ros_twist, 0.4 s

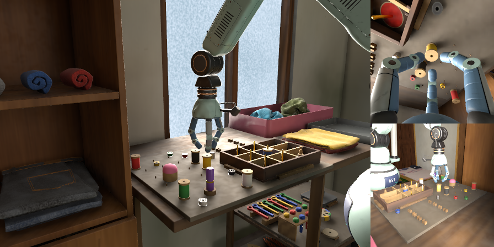R 470 -23 90, 1 0 -100, 36 93 0, 33, tips 0 -25 147, 22 12 147, -21 12 147. Base. Camera 1 731 366, 57 -79 -23, -81 -59 -2

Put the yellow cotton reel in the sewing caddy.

twist: {linear: {x: 0.000, y: -0.002, z: -0.018}, angular: {x: 0.00, y: 0.00, z: 0.00}}
gripper: {position: 0.038}
thumb: {thumb_x: 0.000, thumb_y: -0.009, thumb_z: 0.000}
index: {index_x: 0.009, index_y: 0.005, index_z: 0.000}
middle: {middle_x: -0.008, middle_y: 0.004, middle_z: 0.000}
cmd_vel: {linear: {x: 0.000, y: 0.000}, angular: {z: 0.000}}
